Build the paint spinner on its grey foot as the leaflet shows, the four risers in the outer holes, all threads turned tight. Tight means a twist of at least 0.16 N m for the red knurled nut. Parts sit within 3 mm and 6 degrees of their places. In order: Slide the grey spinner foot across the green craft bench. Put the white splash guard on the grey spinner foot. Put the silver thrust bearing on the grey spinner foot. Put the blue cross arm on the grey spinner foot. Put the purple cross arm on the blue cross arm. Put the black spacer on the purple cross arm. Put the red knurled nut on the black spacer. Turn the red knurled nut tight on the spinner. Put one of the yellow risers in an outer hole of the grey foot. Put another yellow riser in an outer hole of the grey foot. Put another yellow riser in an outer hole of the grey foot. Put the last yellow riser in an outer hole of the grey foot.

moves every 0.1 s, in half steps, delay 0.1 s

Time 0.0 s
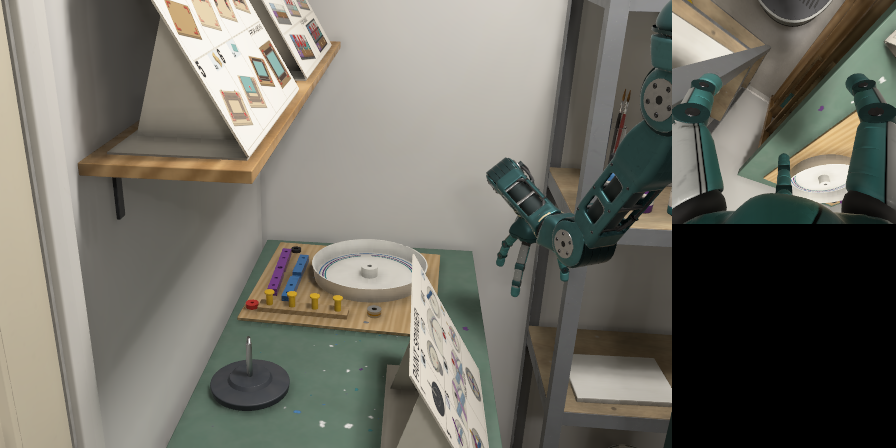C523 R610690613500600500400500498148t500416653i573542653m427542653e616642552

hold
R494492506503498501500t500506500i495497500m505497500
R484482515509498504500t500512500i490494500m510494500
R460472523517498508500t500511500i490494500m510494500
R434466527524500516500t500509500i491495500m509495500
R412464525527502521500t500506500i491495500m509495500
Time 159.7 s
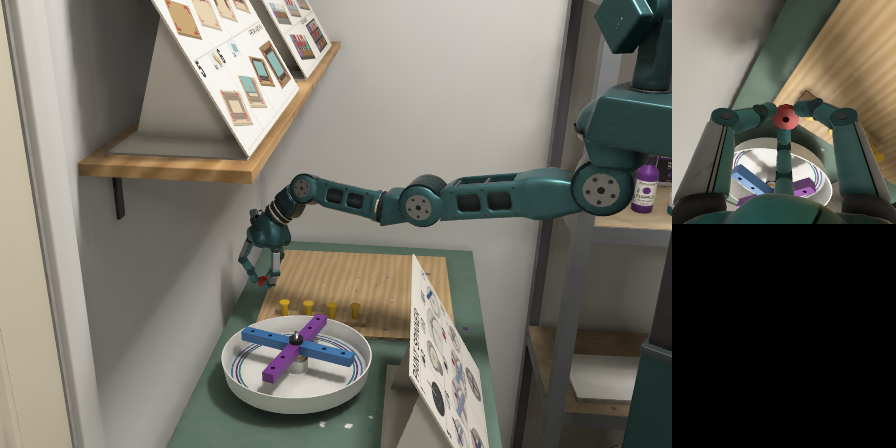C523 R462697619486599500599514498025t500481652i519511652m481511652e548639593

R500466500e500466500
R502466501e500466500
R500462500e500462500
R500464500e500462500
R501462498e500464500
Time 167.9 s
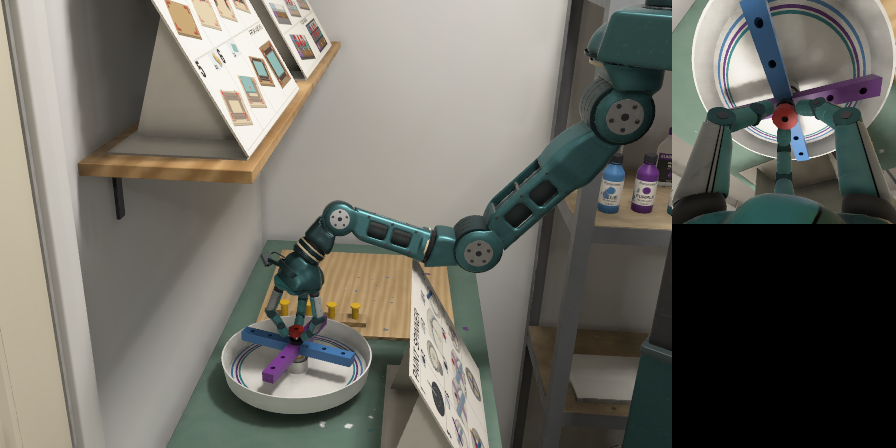C523 R484696559496600498588505547033t500477652i523513652m478513652e566646565

R498498499512402489500m499500500
R501498498513400491500t500498500
R501498498514400494500
R501498496516400496500
R503498499517402499500
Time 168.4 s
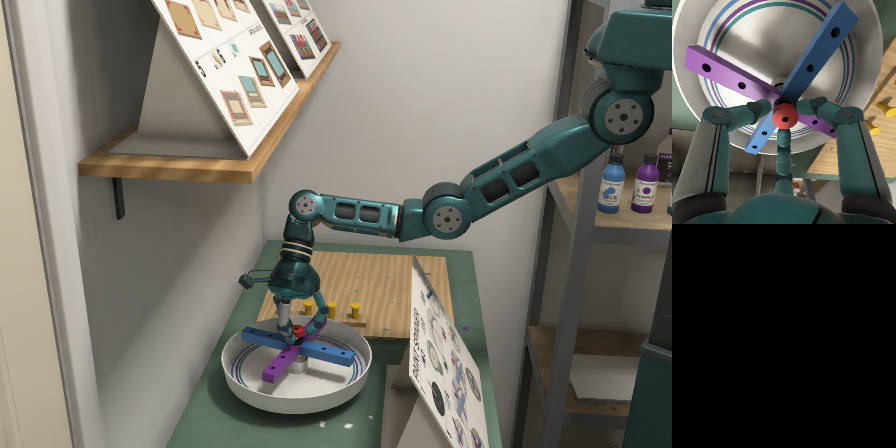C523 R485696559502600509527491596036t500474652i523513652m477513652e554632566

R503498499518400503500
R504498499517400505500
R504498499515400507500
R504500501509402505500
R503500503501402503500
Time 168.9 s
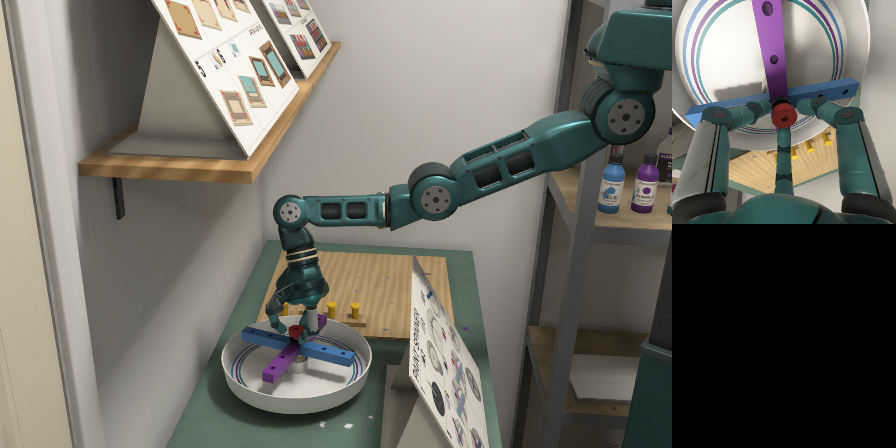C523 R485695559485597519442475577036t500474652i523513652m477513652e548623561

R503500503500400500500
R501500504500400500500
R499500502500400500500
R499498502500402500500
R500500500502400501500
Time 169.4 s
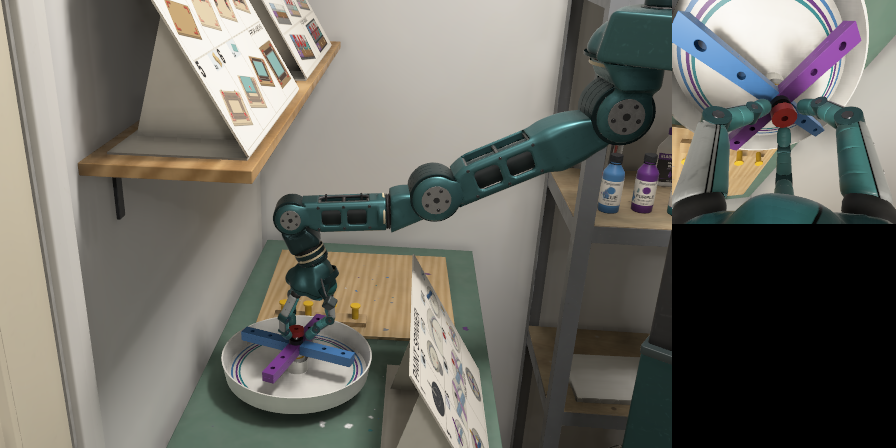C523 R485695560474596497404474493036t500474652i523513652m477513652e548622560

R499500502502400501500
R499500502501400498500
R499500502501400498500
R497500501502400501500
R497500501502402501500
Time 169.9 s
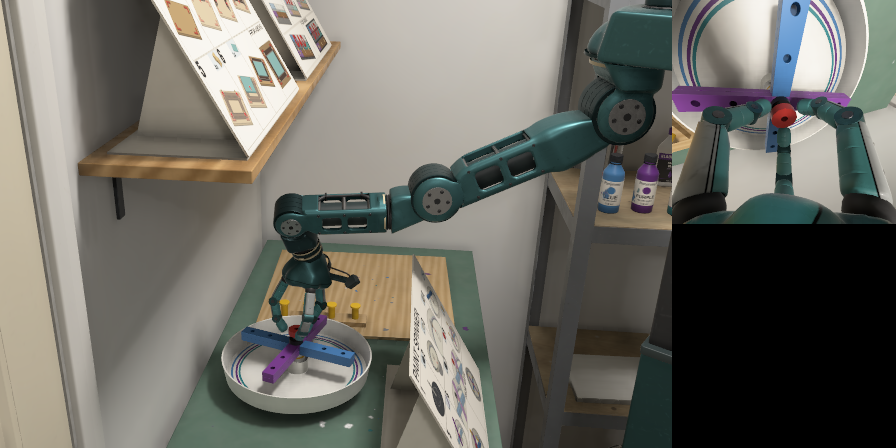C523 R485695560484597479440474425036t500474652i523513652m477513652e548623559

R498500499500402500500
R496500499500400500500
R496500501499400502500
R496500499499404502500
R498500499500420500500
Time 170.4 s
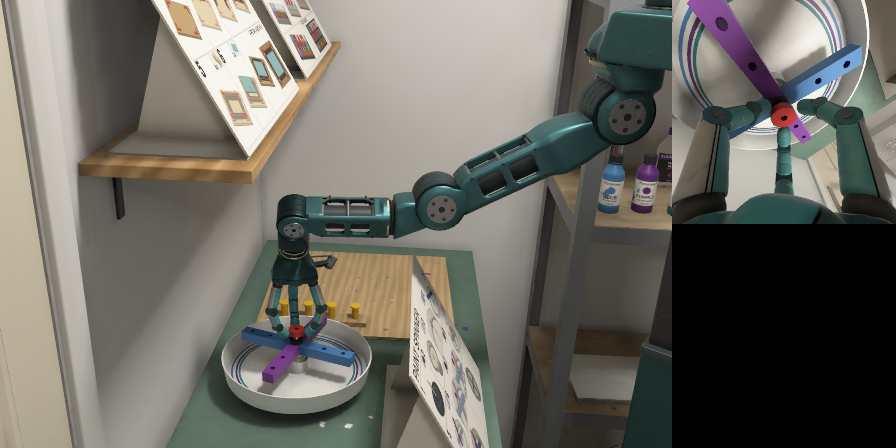C523 R484695560507597475523474406036t500474652i523513652m477513652e550627559

R498500499500440500500
R500500500499466502500
hold
hold
hold
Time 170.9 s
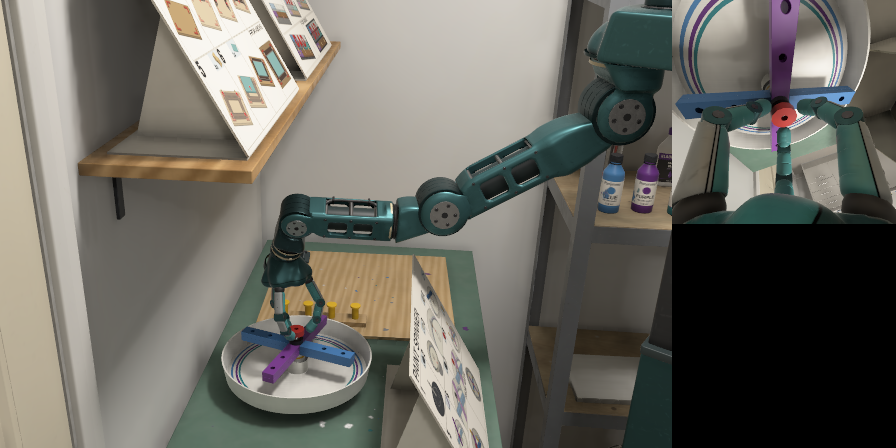C523 R484695560516597480563474426036t500474652i523513652m477513652e552629559

R500500500501504498500t500502500i499499500m502499500
R500500500501506498500t500505500i497498500m504498500
R500500500500510500500
R502500501500518500500t500505500i497498500m504498500
R502500501500538500500t500499500i497498501m504498500
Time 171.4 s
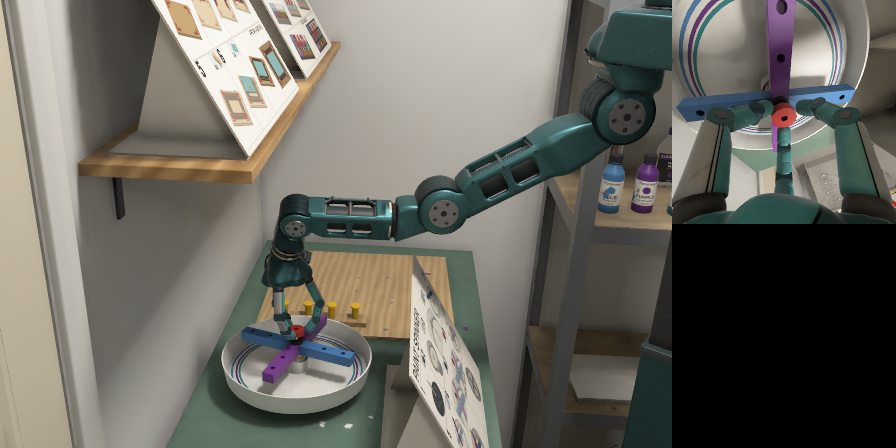C523 R484695560516597480559474424030t500477653i521512652m480512652e551628559

R504500501500562500500m499500500
R506500500500588500500t500504498i497498498m504498498
R506500502501606498500t500511496i492495495m509494495
R504500501501614498500t500516494i487492492m516491492
R504500499500614500500i486492493m516490492
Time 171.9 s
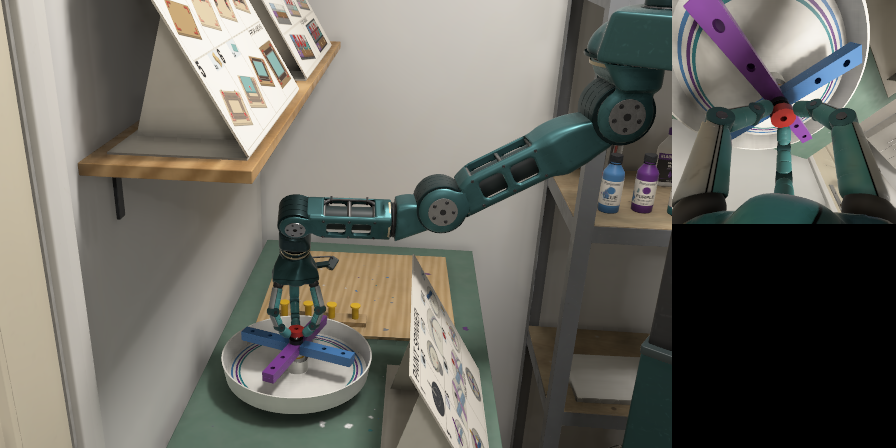C523 R485695560501597474502474404028t500477652i518510652m481511652e550627559

R505498497500614500500
R506498495498616499500
R504498495498616499500
R504498495498616499500
R502498494498616499500
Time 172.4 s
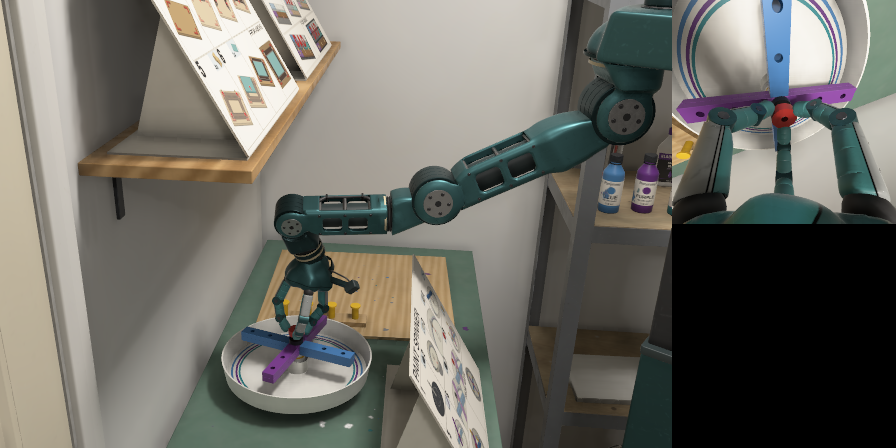C523 R485695560477596487417474450026t500478652i518510651m482511652e548624559

R502498494498614499500
R499498496498614499500
R499498496500616500500
R497498495500616500500
R497498497499616502500
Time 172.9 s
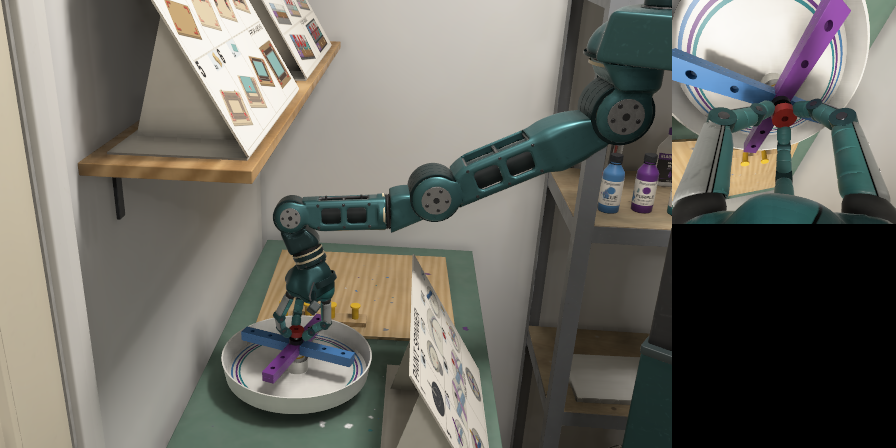C523 R485695560478597513416474548026t500478652i518510652m482511652e548623560

R497498497499616502500
R496500499499616502500
R496500499499616502500
R496498501499616502500
R496500501499616502500
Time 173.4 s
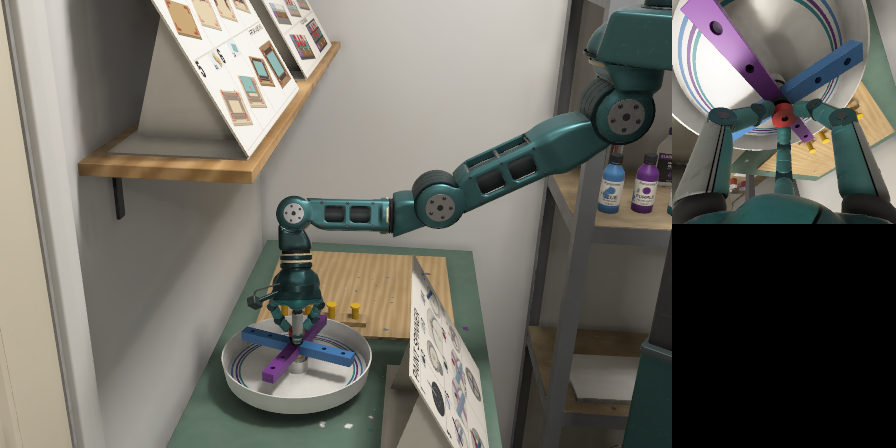C523 R485696559500596526500474596026t500479652i518511652m482511652e550627561

R497500503499616502500
R497498503502616501500
R497500503502612501500
R499500504502594501500
R499498502499570502500
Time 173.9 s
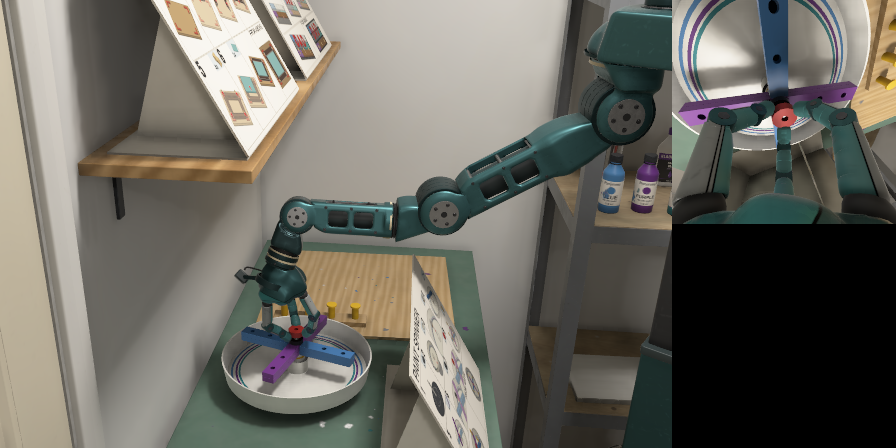C523 R484696559523596513584474548025t500479652i518511652m482510652e552629560

R499498502500540500500
Ri487491493m516492492
Ri487491493m516492492
Ri487491493m516492492
Ri487491493m516492492
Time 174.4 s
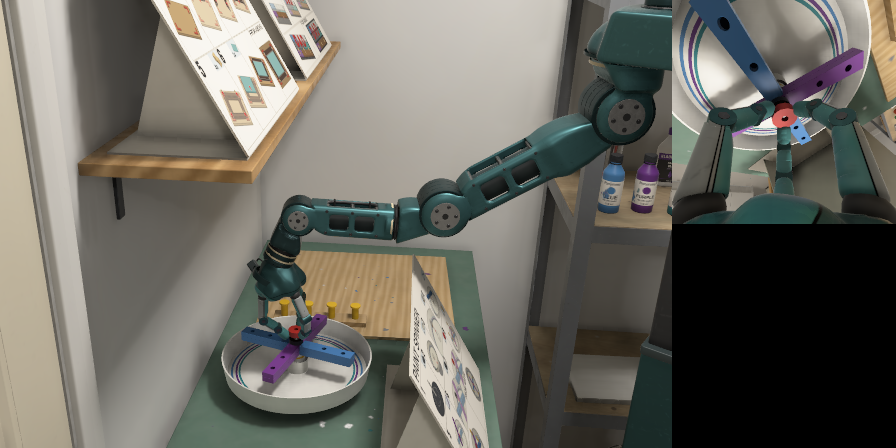C523 R484696560525597504595474517025t500478652i518511652m482510652e552630560

Ri487491493m516492492
Ri487491493m516492492
Ri487491493m516492492
R501498503i487491493m516493492
Ri487491493m516493492
Rt501514494i487491493m517493492
Ri487491493m517493492
Rt500507497i493495497m509496496
R502498501500496500500t500499500i499500500m501500500
R502498501500492500500i501500500m499500500
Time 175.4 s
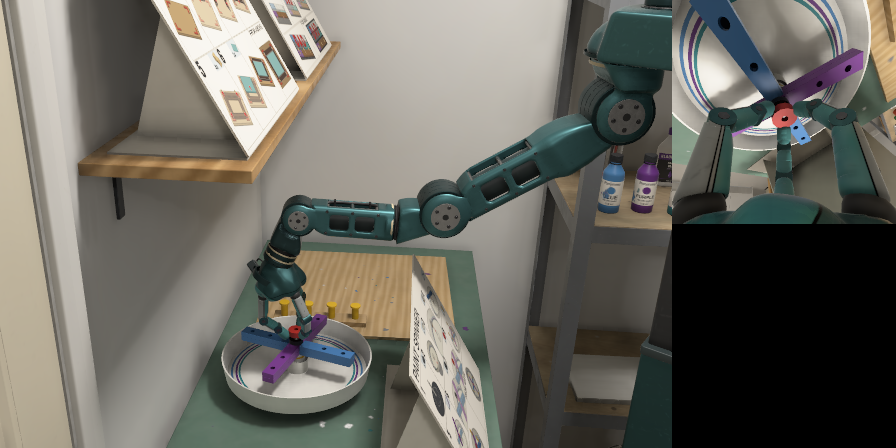C523 R484696560525597505595474517026t500478652i518511652m482511652e552630560

R500498500500488500500t500499500i502501500m499501500
R500498500500474500500t500499500m499501500
R501500498500450500500t500498500i502501500m498501500
R503500497500426500500m498501499
R503500497500404500500
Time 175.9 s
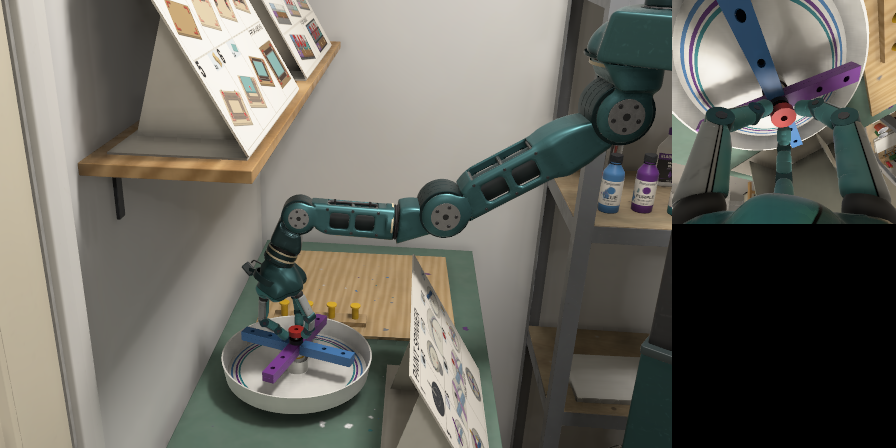C523 R484695560524597510589474538031t500475653i520512652m479512653e552630560

R505500497500390500500t500499500i501501500m499501500
R503500499500384500500
R503500499500384500500i501501500
R502498501500386500500
R504500501501386498500
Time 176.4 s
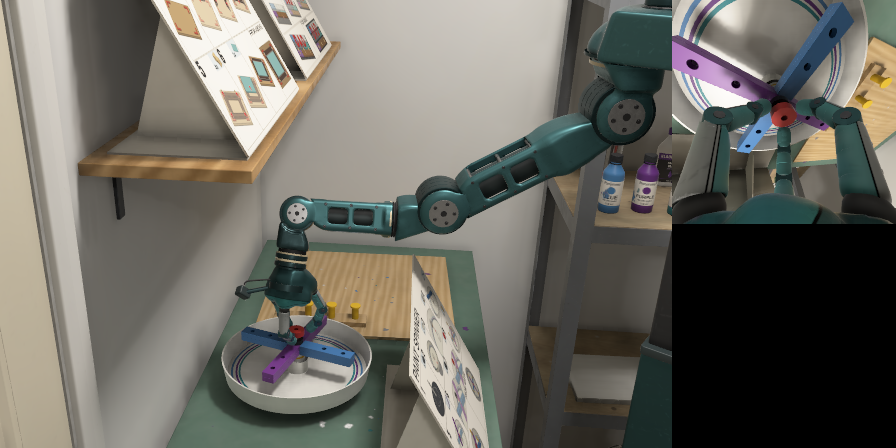C523 R485695559504596526519474595035t500474653i522513652m477513652e551629561

R504500501501386498500
R504498501500384500500
R503500503498384499500
R503500503501386498500
R501498503501386498500
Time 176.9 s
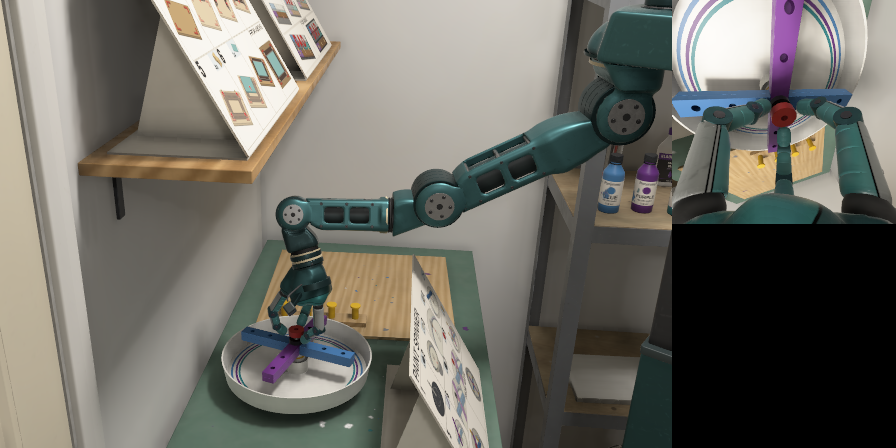C523 R485695560479596517427474563036t500474653i523513652m477513652e549625561

R501500503501386498500
R501498503500384500500
R501500503500384500500
R499500502500384500500
R497498501502386501500
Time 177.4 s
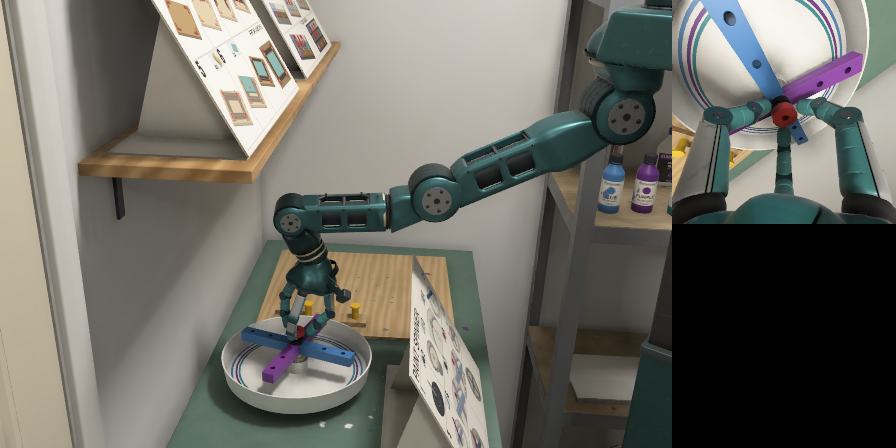C523 R485695560476597491409474468036t500474653i523513652m477513652e548623560

R497500501502386501500
R497500501500384500500
R497500501500384500500
R496500499502386501500
R496500499502386501500
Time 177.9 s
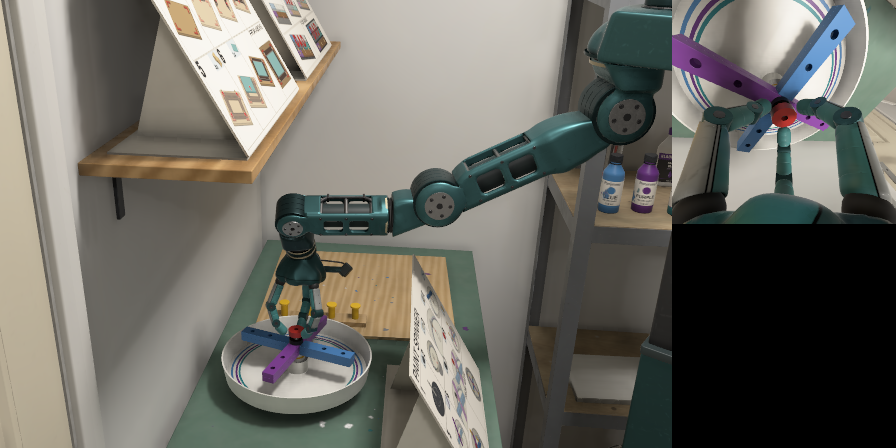C523 R485695560496596474483473405036t500474653i523513652m477513652e549625559

R498500499500398500500
R498502499500416500500
R498500499499446502500
R498500499499476502500
hold
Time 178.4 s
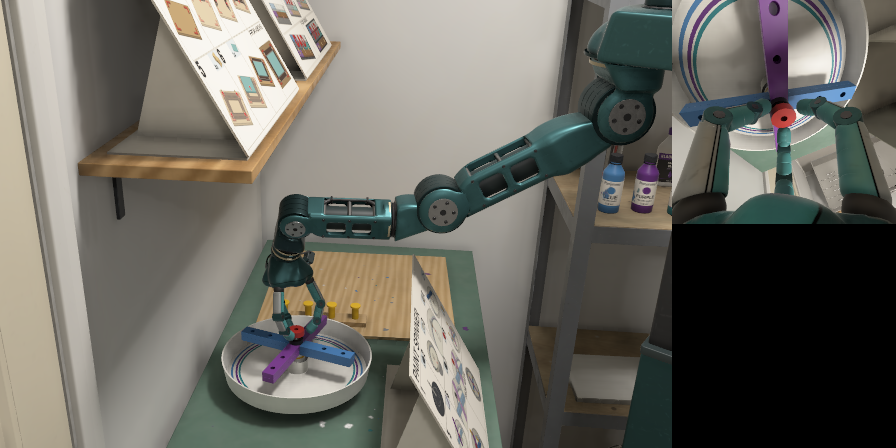C523 R485695560516597480558474423036t500474653i523513652m477513652e551628559

hold
hold
R502500501500500500500
Rt500504500i498499500m502499500
R500500500500502500500t500506500i496498500m504497500
R500500500500506500500t500506500
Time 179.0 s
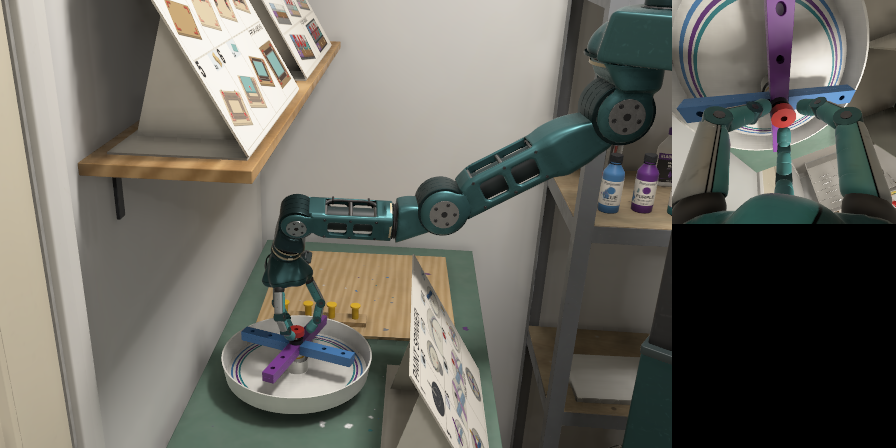C523 R485695560516597480560474424035t500474653i522513652m477513652e552629559

R501500498500510500500t500501499i496498500m504497500
R503500499500516500500i496498500m501500500
R503500499500536500500t500506498i496498498m504498498
R504500499500562500500t500511496i491495495m510494495
R504500499500588500500t500516494i486492492m516490491
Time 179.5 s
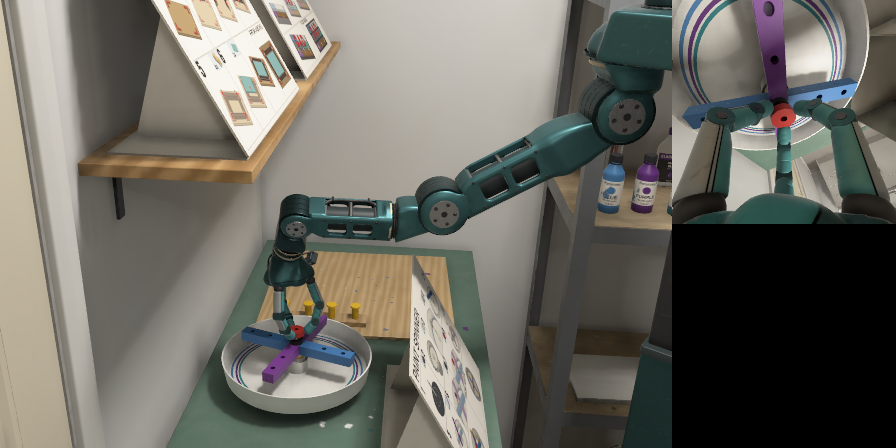C523 R485695560513597478547474416028t500477652i519511653m480511653e551629559

R504500499500606500500i485491492m517490491
R504500499500614500500
R503498497500616500500
R503498497499616497500
R503500497499614497500
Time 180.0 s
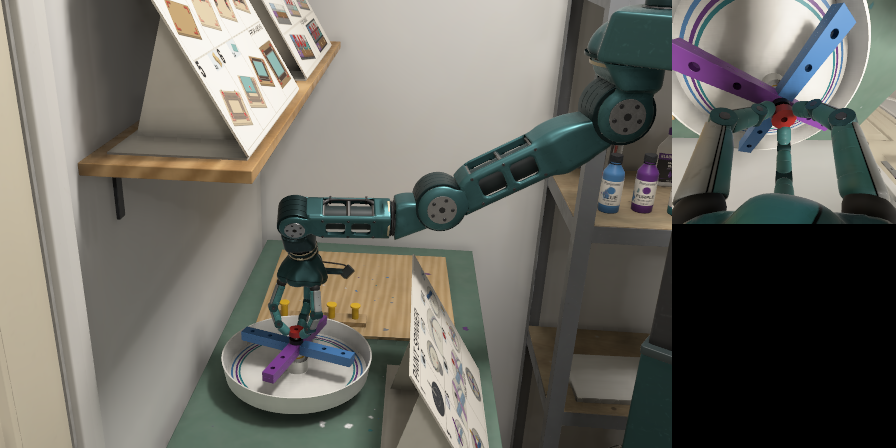C523 R485695560489597477461474412025t500479652i518510652m481511652e550626559

R501500496498614499500
R501498496500616500500
R501498496498616499500
R499500497498616499500
R499500497498614499500
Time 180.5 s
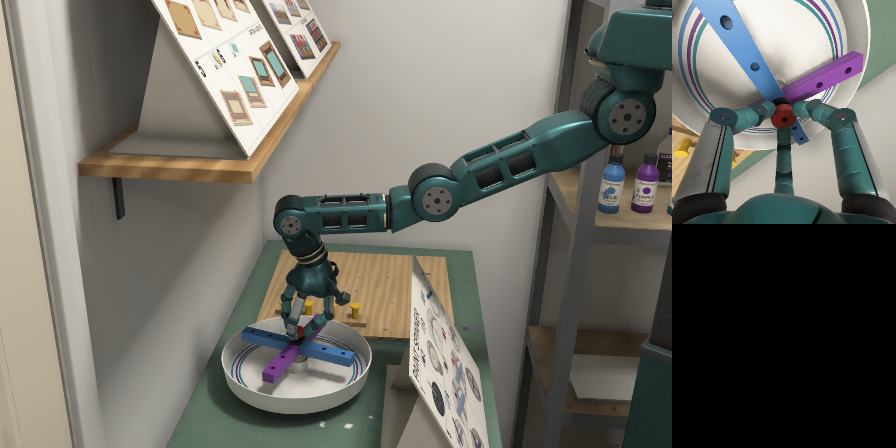C523 R485696559474597498404474490025t500479652i518510652m481511652e548622559

R499498497499616502500
R499500497499616502500
R498500499497616501500
R498500499497616501500
R497500501499616502500
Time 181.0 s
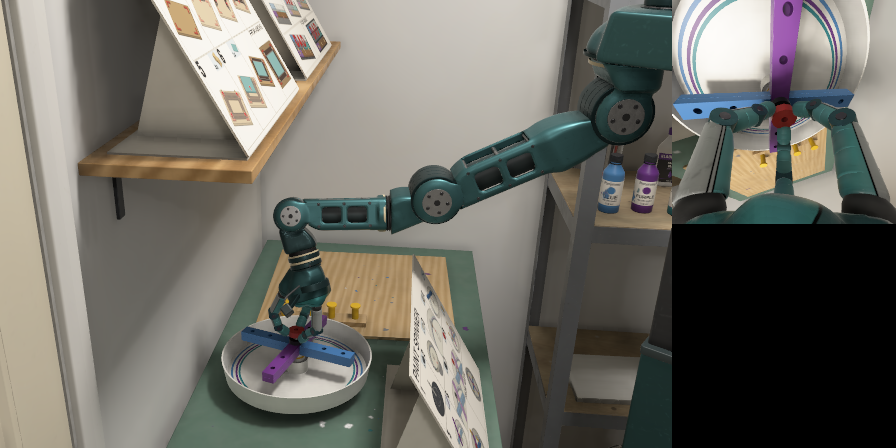C523 R485696559485597521444474578025t500479652i518510652m481511652e549624561

R499500502500614500500
R499500502500614500500
R499500502499616502500
R501500503501616503500
R501500503502616501500
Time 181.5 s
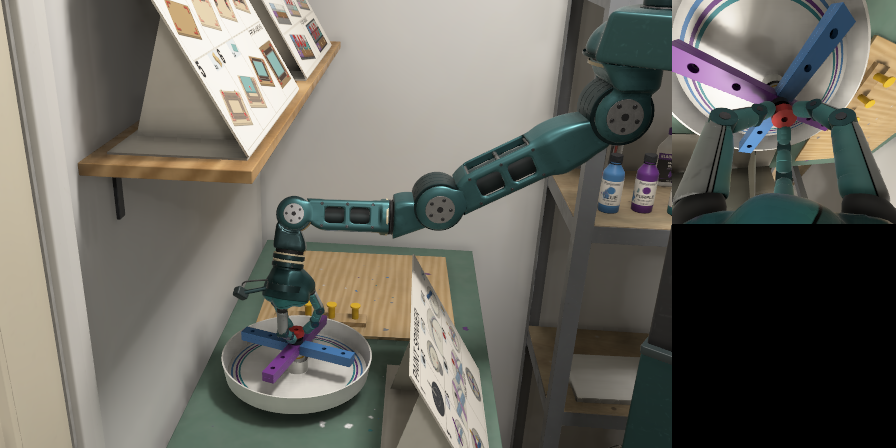C523 R484696559513597522549474583025t500479652i518510652m481511652e551629561

R501500503502612501500
R501500503502594501500
R502500501501572503500
R503500499502540501500
R503500499502514501500
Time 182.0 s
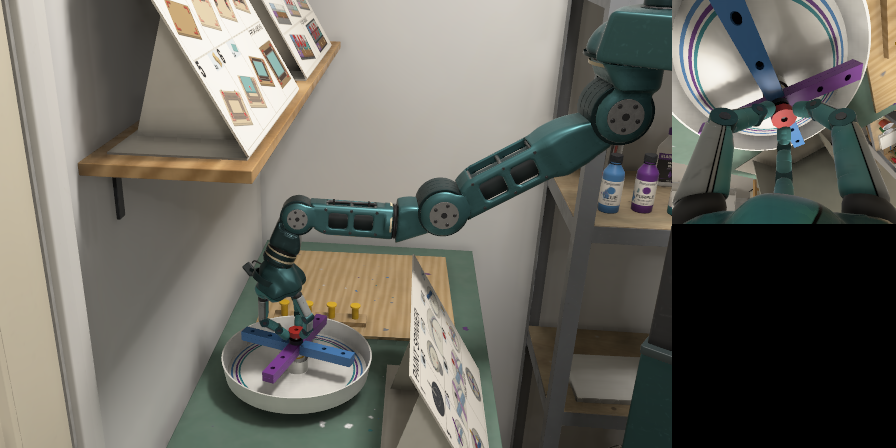C523 R484696560525597506594474523025t500479652i518510652m481511652e552630560

hold
hold
R503500499500496500500t500510496i488494495m513492494
R503500497500492500500t500503499i496498498m504497498
R503500497503488499500t500499500i501500500m499500500
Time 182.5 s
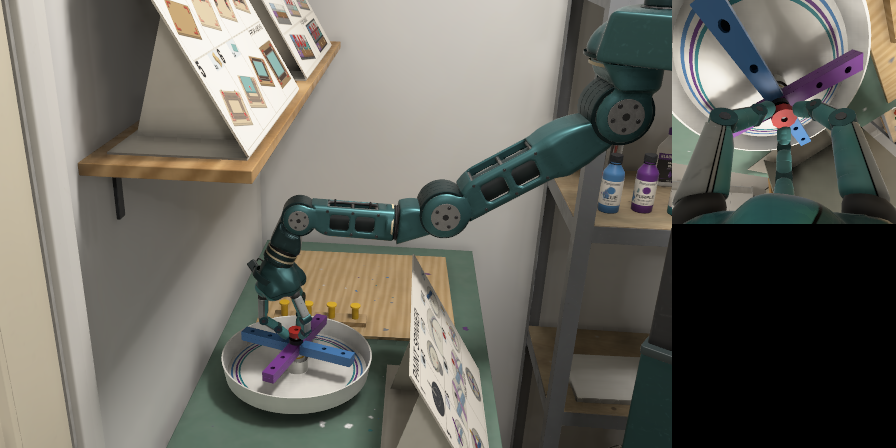C523 R484696560525597504595475518025t500479652i518510652m481511652e553631560

R503500497503482499500t500499500i501501500m499501500
R503500497500462500500t500499500i501501500m498501500
R503500497500436500500t500498500i501501500m498501500
R505500497500410500500t500497500i502501500m497501500
R505500497500394500500t500498499
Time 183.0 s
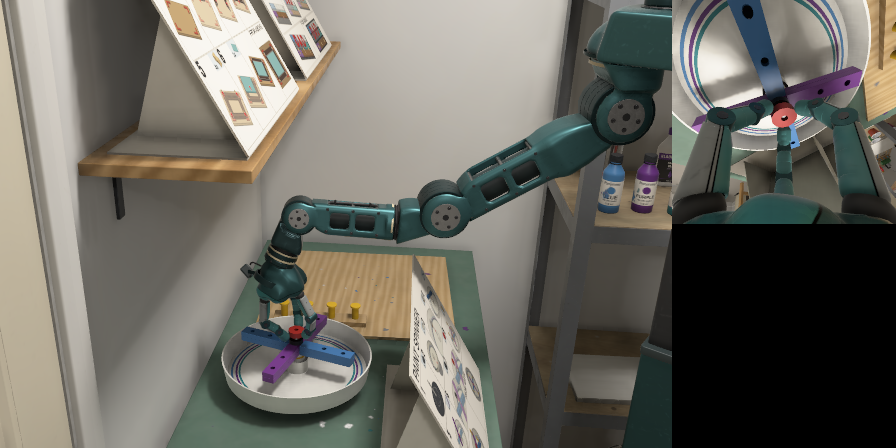C523 R484696559523597512586475544031t500476653i520512652m479512652e553630560

R503500499500386500500
R502500501500384500500
R502498501500384500500i500500499
R502500501500384500500
R504500501500384500500i501500500
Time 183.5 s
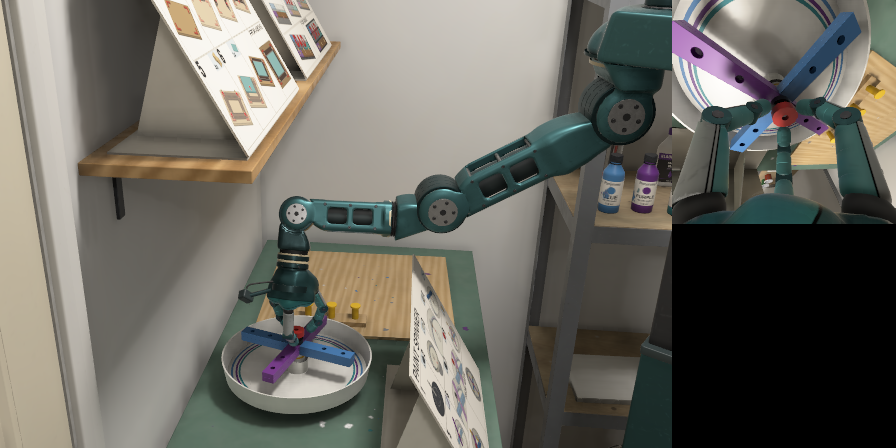C523 R485696559502597526508474596035t500474652i522513652m477513652e551628561

R504498501500384500500
R504498501501384498500
R503500503501386498500
R501500503501386498500
R501500503500384500500
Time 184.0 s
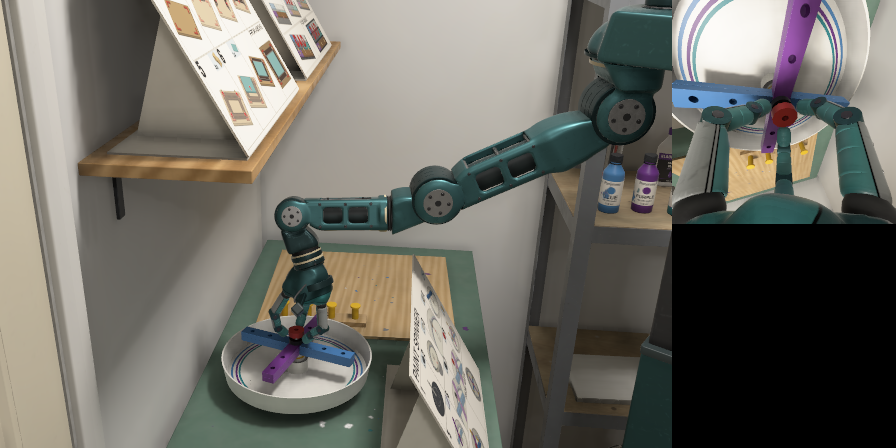C523 R485696560478596514420474554036t500474652i523513652m477513652e549624561

R501498503500384500500
R501500503501384498500
R499498502501384498500
R497498501500384500500
R497502501500384500500
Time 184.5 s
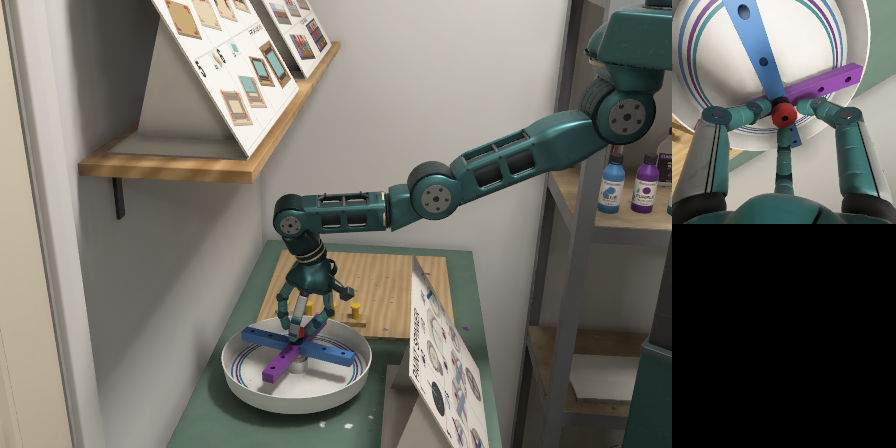C523 R485695560477597488414474457036t500474652i523513652m477513652e548622560

R497500501502384501500
R497500501502384501500
R498500499500384500500
R496500499500384500500
R496500499499388502500
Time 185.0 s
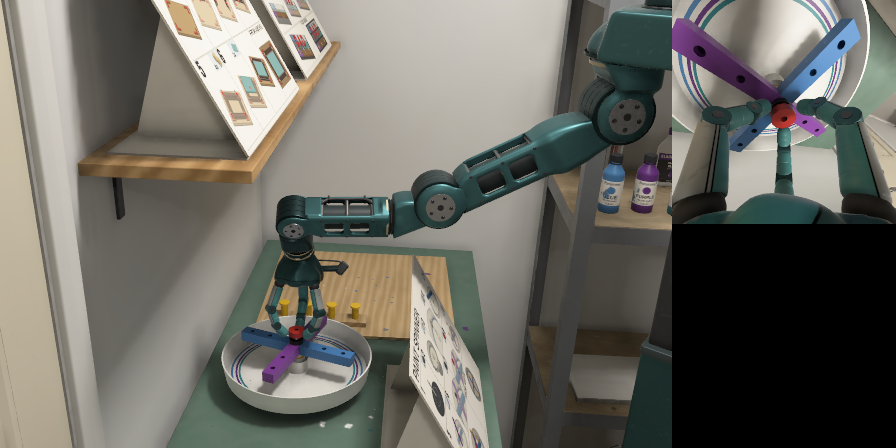C523 R485695560500597474496474404036t500474652i523513652m477513652e550626559

R498502499499406502500
R497500501501430503500
R500500500502460501500
R500500500
hold
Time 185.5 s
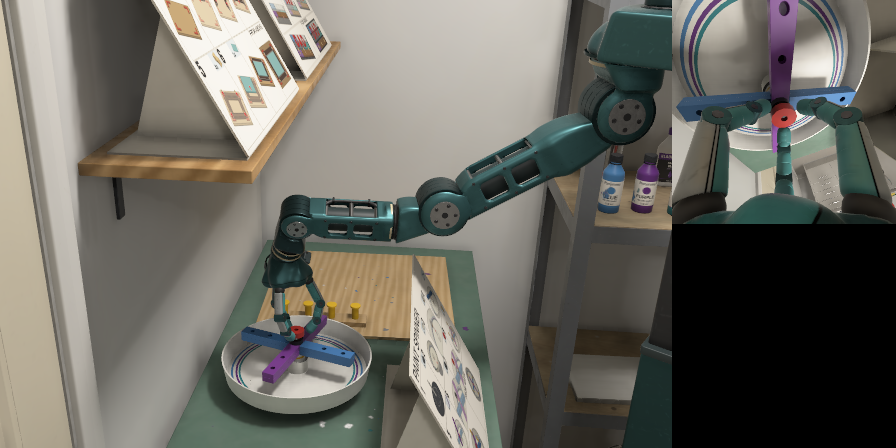C523 R485696560517597481563475426036t500474652i523513652m477513652e552629559

hold
hold
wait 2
R503502499
hold
hold
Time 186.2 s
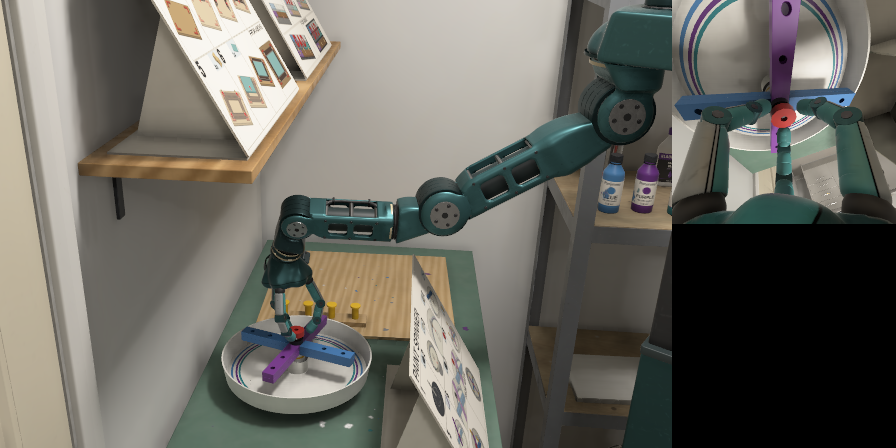C523 R485696560517597481563475427036t500474652i523513652m477513652e552629559

hold
R498498499498502499500t500504500i496498500m504497500
R498496499498506499500
R499498502498510499500t500504500
R500500500500516500500t500499500i496498500m505497500
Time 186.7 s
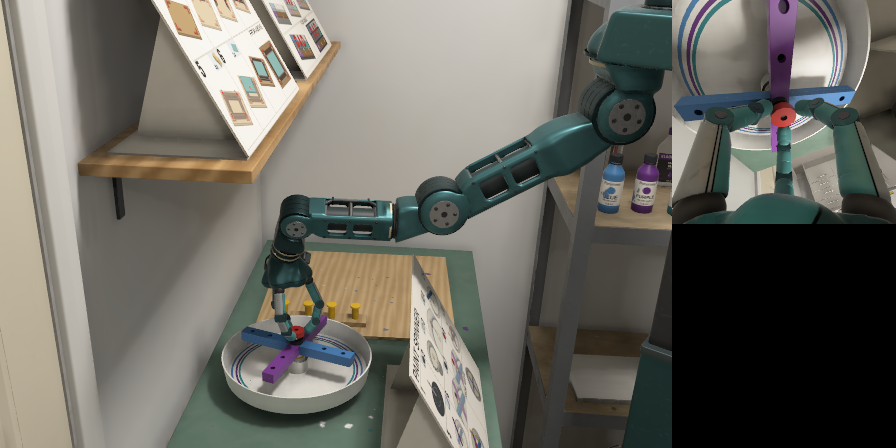C523 R484695560517596480561474425030t500476653i520511652m480511653e551629559

R502500501500538500500i496498500m501500500
R504500501500562500500t500503499i497498499m504498498
R504500501500588500500t500510497i492495496m508495496
R504500501500606500500t500512496i490494494m512493494
R504500499500614500500t500512496i490493494m512493494
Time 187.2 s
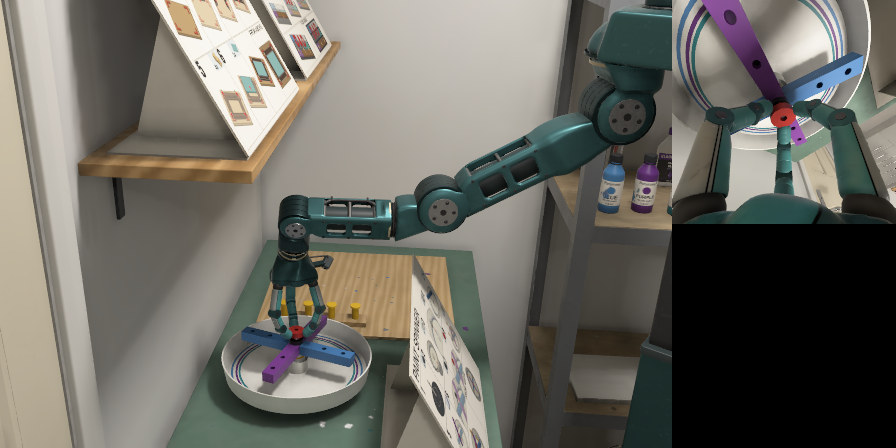C523 R485696560503596474514473405027t500476652i518510652m482511653e551628559

R505498497500616500500t500512495i488493494m513492493
R505498497501616498500t500513495i486491493m515491492
R506498495499616497500t500514494i486491492m515490491
R504498495498616499500i486491492
R504498495500616500500i486491492
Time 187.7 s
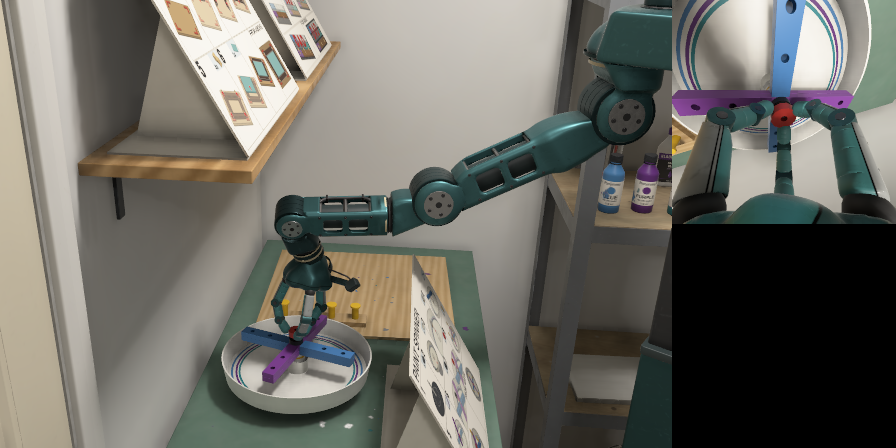C523 R485696560479596485423474441026t500477652i518510652m482510652e549624559

R504498495500614500500
R502498494498614499500
R500498494497616501500
R500498494497616501500
R497498495499616502500
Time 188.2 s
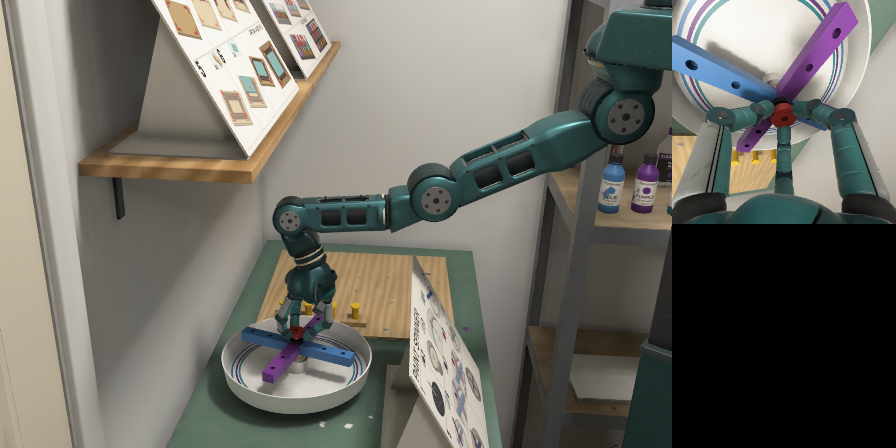C523 R485696560476596511411474538026t500478652i518510652m482510652e548622560

R497498495499616502500
R497498495499616502500i486490492m515490492
R495498496499616502500
R494498498499618502500
R496498499499616504500
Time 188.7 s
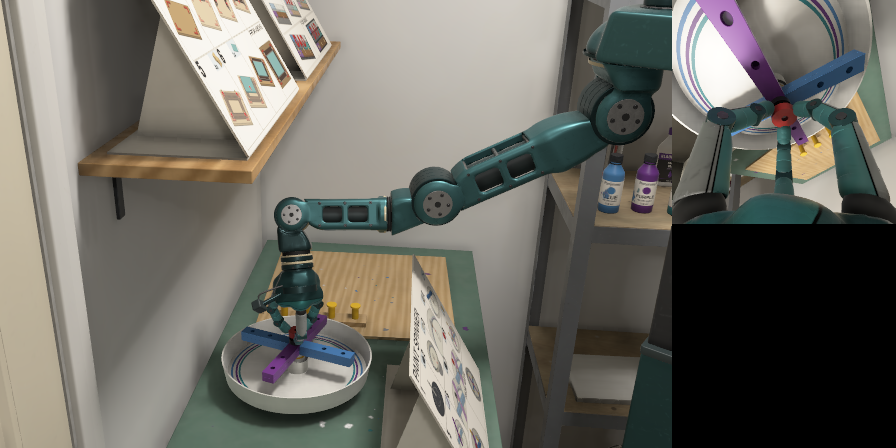C523 R485696559499596527489473596025t500478652i518510652m482510652e549624560

R496498499501616504500
R496498501501616503500t500512495i485490492m514490493
R496498501501618503500i485490492m514491493
R497498503501614503500i485490491m514491492
R497498501501596503500i485490492m514491492
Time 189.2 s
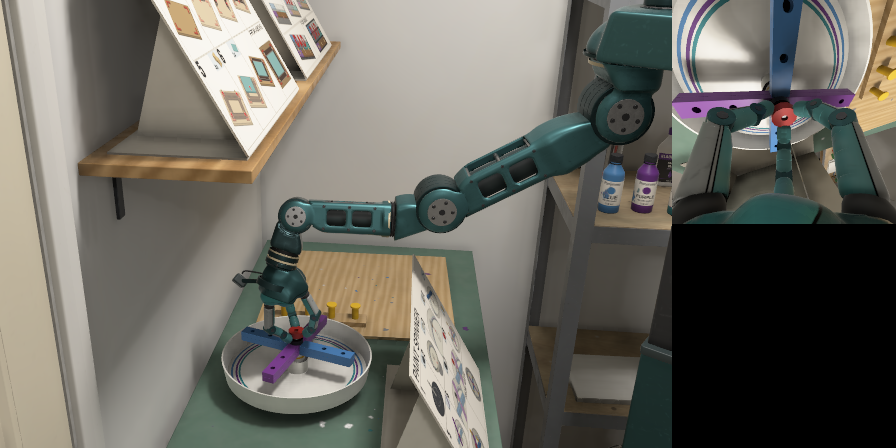C523 R485696559523596514578473556025t500478652i518511652m483510652e551628561

R497498501501572503500i485490492m514491492
R498498499503540503500i485490492m514491492
R498498499i485490491m514491492
R498498499502502501500i485489491m514491492
Ri485489491m514491492
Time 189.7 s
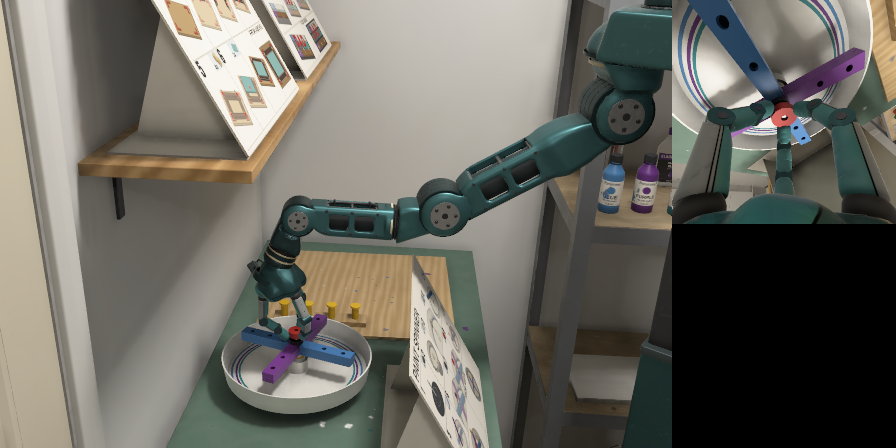C523 R485696559526596504595474517025t500478652i518511652m483510652e552630560

Ri485489491m514491492
Rt500510496i489492494m510493494
R498498499502496501500t500503499i496497499m504498499
R498498499502492501500t500499500i501500500m499500500
R500498500502488501500t500499500
R500500500502482501500t500498500i501501500m499501500
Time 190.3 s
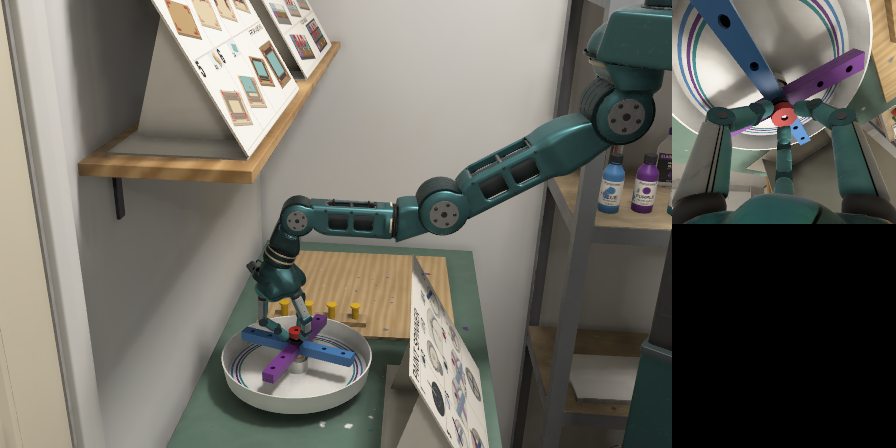C523 R484696559526596505594473520028t500476652i520511653m482511653e552629560

R500500500500462500500t500498500i501501500m498501500
R501498498500438500500t500497500i502501500m498501500
R501500498500412500500t500499500i501501499
R503500499500394500500
R503500499499386502500
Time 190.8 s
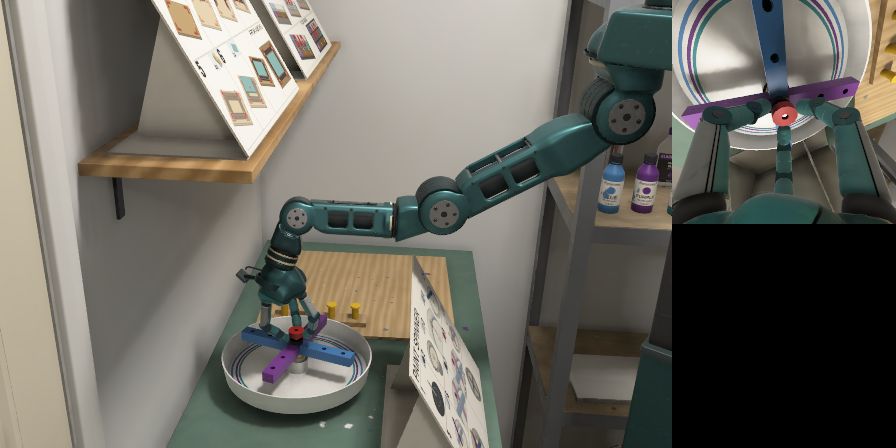C523 R485696559520596518570473566034t500473652i522513652m480512653e551628560

R503500499500384500500m498501500
R504500499500384500500
R504498501498384499500i501500501m498501500
R504500501498384499500
R503498503500384500500
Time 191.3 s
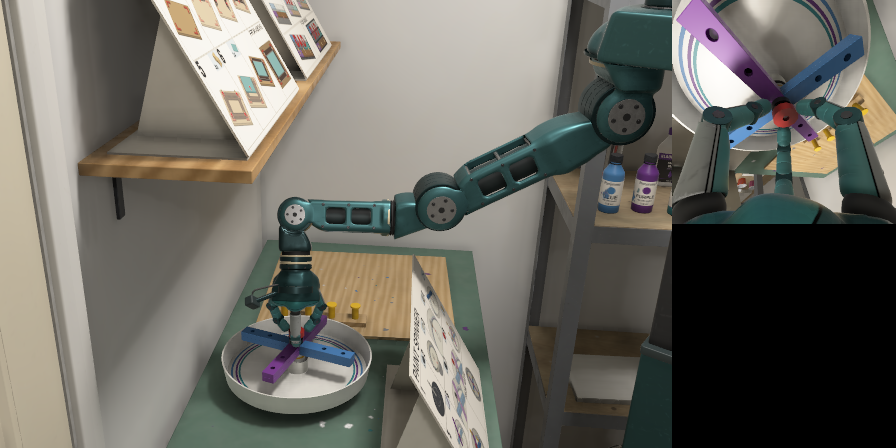C523 R485696559496596526487473595035t500474652i522513652m478513653e550627561

R504500501501384498500
R501500503501384498500
R501498503500384500500
R503500503500384500500
R503500503500384500500
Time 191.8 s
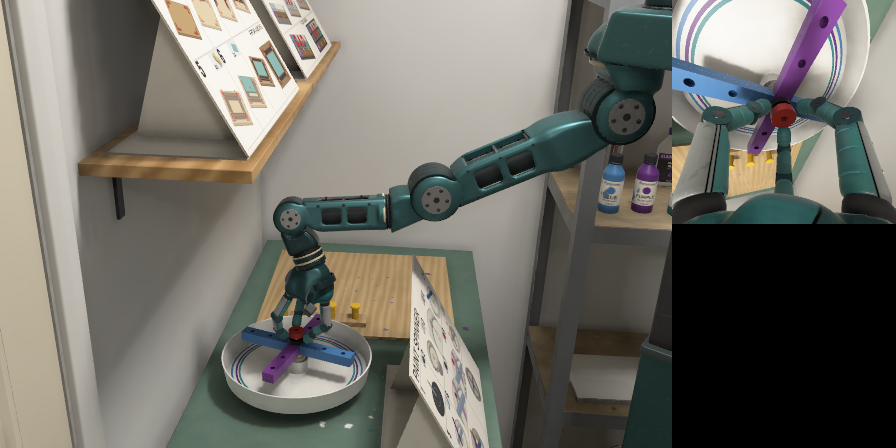C523 R485696560475596510410473535036t500474652i523513653m477513653e548623560

R501498503502384501500
R499500502502384501500
R497500501503384499500
R497500501501384498500
R497500501500384500500
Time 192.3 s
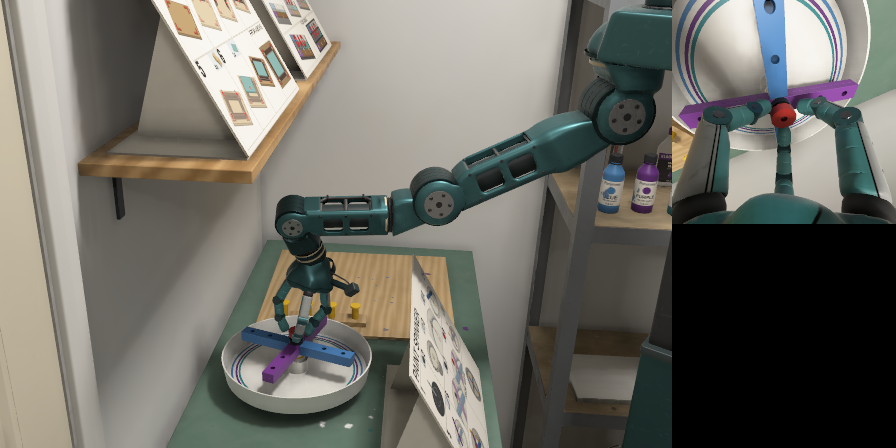C523 R485696560479596483426473439036t500474652i523513653m477513653e549624559

R497500501500384500500
R496500501502384501500
R496500499502384501500
R498502499500388500500
R496500499499406502500
